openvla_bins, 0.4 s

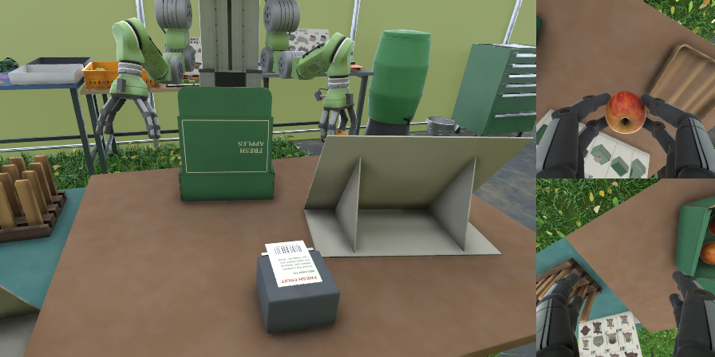R -382 -128 937, -8 99 13, 99 9 -11, 126, tips 18 -74 146, 18 74 146, -18 74 147, -18 -74 147. L 216 -126 1052, 7 94 34, 78 -26 57, 40, tips 19 28 146, 18 -28 146, -18 -29 146, -18 29 146. Base. Camera 486, 3 -89 -45

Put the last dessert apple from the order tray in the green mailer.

128 128 128 128 128 128 255 128 128 128 128 128 128 128 128 128 128 128 128 34 130 105 126 169 149 51 128 128 128 128 128 128 128 128 128 128 128 128 128 128 128
